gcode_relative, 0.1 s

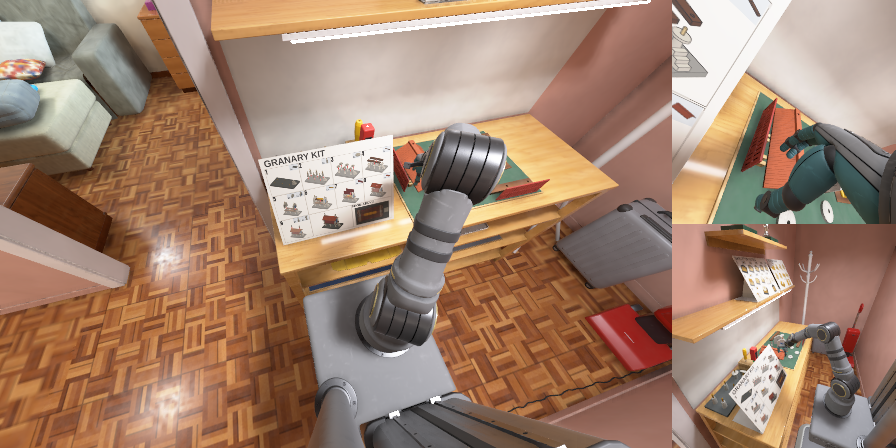R 484 -281 132, -1 0 -100, 91 -42 -1, 59, tips 12 3 104, 18 75 105, 3 75 105. Base. Head -15 58. Camera 6 140 715, 51 -14 -85, -26 -97 0

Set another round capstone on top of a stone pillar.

G91 G1 X-3.4 Y-11.4 Z-5.2 A0.0 B0.0 C-1.0 S59.5
